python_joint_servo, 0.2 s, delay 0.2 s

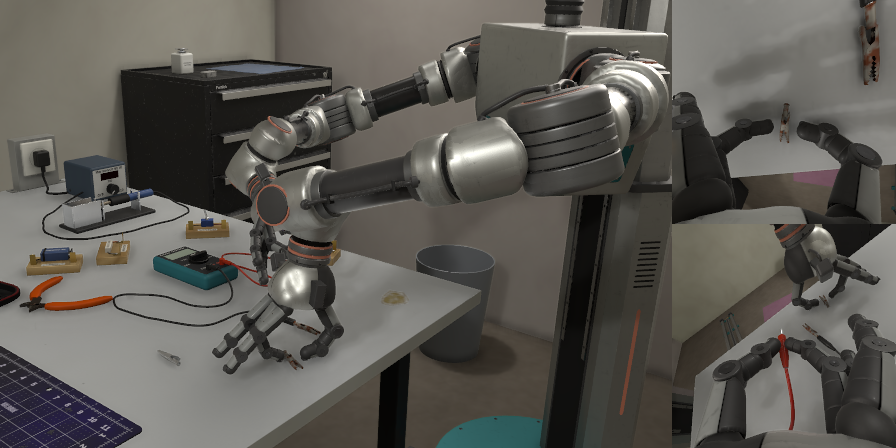R joints 68 16 -77 86 125 -49 47, 531 153 859, -31 88 -35, 93 19 -32, 3, tips 0 -13 144, 23 78 145, 0 8 145, -23 78 145. L joints 92 54 -111 93 -99 65 -123, 572 339 763, 17 5 -98, -95 -26 -18, 24, tips 0 23 128, 23 -97 134, 0 -19 131, -23 -95 135. Torso joints 595. Base. Camera 663 1194 1249, -17 -93 -31, -99 17 2
right.servo_j([1.181, 0.284, -1.345, 1.508, 2.188, -0.847, 0.814])
right.gripper.move(0.003)
right.move_thumb(0.000, -0.013, 0.144)
right.move_index(0.023, 0.078, 0.145)
right.move_middle(0.000, 0.008, 0.145)
right.move_ring(-0.023, 0.078, 0.145)
left.servo_j([1.611, 0.944, -1.938, 1.626, -1.726, 1.142, -2.139])
left.gripper.move(0.024)
left.move_thumb(0.000, 0.023, 0.128)
left.move_index(0.023, -0.097, 0.134)
left.move_middle(0.000, -0.019, 0.131)
left.move_ring(-0.023, -0.095, 0.135)
torso.move(0.595)
base.move(0.000, 0.000, 0.000)

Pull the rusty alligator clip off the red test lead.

right.gripper.move(0.000)
right.move_thumb(0.000, 0.000, 0.138)
right.move_index(0.023, 0.077, 0.145)
right.move_middle(0.000, -0.010, 0.136)
left.servo_j([1.660, 0.939, -1.953, 1.631, -1.694, 1.183, -2.031])
left.move_thumb(0.000, 0.022, 0.129)
left.move_index(0.023, -0.102, 0.129)
left.move_ring(-0.023, -0.101, 0.130)
